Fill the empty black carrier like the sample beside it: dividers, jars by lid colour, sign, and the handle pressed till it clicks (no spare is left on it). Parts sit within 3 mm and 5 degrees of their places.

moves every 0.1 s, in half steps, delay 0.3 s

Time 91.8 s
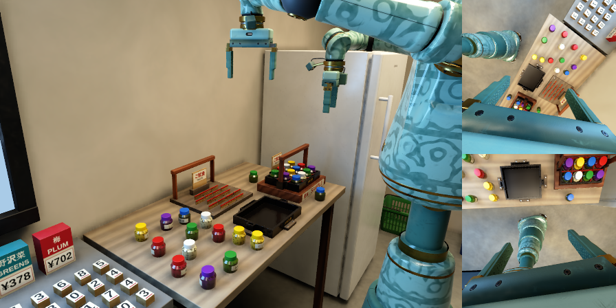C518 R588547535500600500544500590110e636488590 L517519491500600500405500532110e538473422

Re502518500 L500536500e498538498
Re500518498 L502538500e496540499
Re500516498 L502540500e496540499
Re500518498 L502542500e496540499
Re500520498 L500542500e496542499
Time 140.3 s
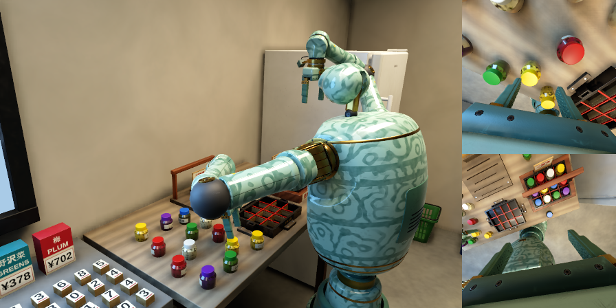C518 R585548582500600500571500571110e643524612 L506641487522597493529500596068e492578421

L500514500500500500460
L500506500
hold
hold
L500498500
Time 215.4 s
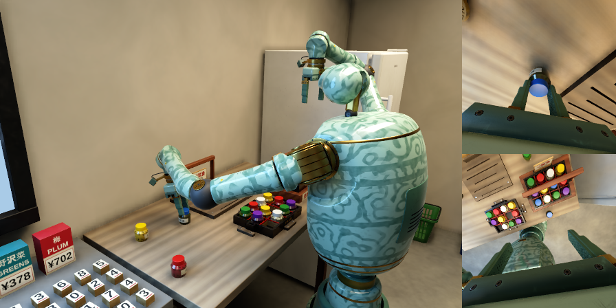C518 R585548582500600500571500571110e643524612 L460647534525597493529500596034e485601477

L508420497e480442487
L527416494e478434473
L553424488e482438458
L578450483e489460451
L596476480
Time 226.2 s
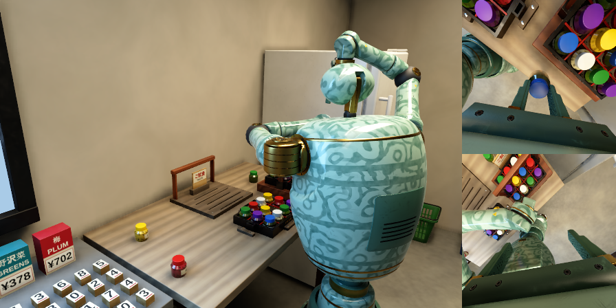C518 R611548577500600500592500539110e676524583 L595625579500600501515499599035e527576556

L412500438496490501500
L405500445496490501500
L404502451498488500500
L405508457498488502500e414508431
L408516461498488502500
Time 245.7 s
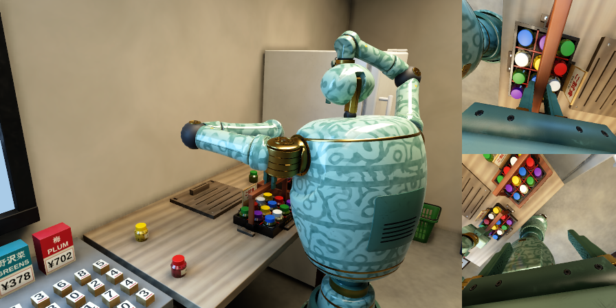C518 R611548577500600500592500539110e676524583 L541624542500600499420500560019e473566518

L500496500498500500525
hold
hold
hold
L502498498
L502488498
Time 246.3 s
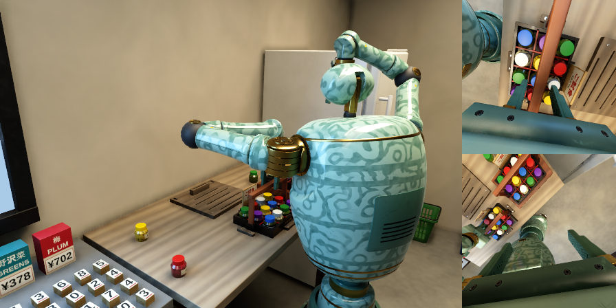C518 R611547577500600500592500539110e676524583 L541624543500600499420500560044e473566519

L502476498
L500468500
L496462499
L477452491
L453444482
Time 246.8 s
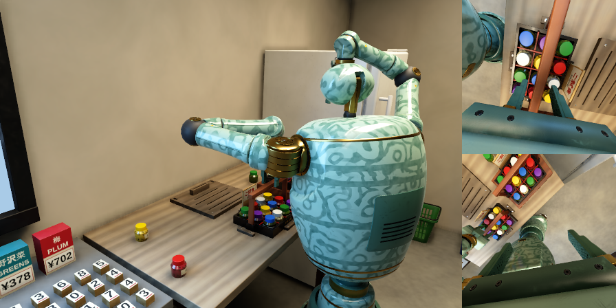C518 R611548577500600500592500539110e676524583 L541620542500600499420501560044e473564518

L438438476e466482418
L434436475500500500500
L447448481500500500500
L466466489
L483484494
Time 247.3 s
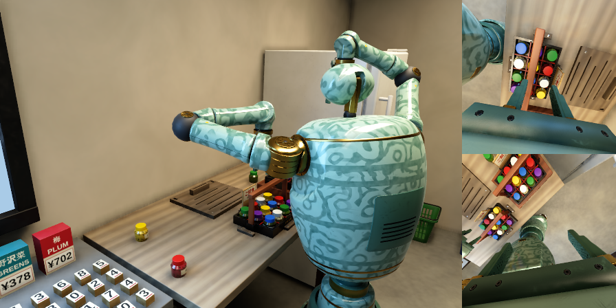C518 R611548577500600500592500539110e676524583 L530606539500600499420501560044e469556506

hold
hold
hold
hold
hold
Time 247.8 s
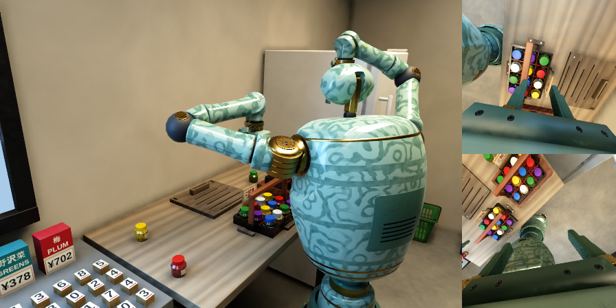C518 R611548577500600500592500539110e676524583 L524599537501600499420501560044e466554495

hold
hold
hold
hold
hold
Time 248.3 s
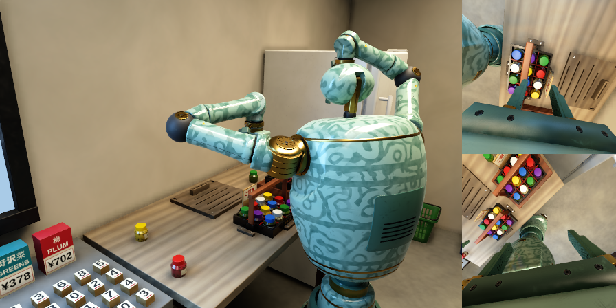C518 R611548577500600500592500539110e676524583 L524599537500600499420501560044e466554495

done
